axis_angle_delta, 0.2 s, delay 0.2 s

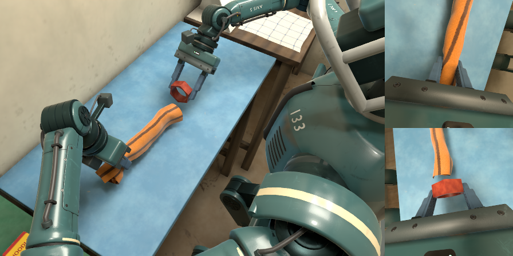R 420 -106 69, 6 64 -77, 100 -2 6, 55. L 423 167 63, -14 -35 -93, -99 0 14, 27. Base. Camera 139 438 654, 25 -58 -77, -87 -49 8

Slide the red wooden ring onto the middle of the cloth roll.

right position: -0.1 1.2 -0.1; rotation: 0.02 1.00 0.01 30.9; gripper: 4.5
left position: 0.1 0.0 0.0; rotation: -0.86 0.51 -0.01 0.1; gripper: 2.0
base: 0.0 0.0 0.0
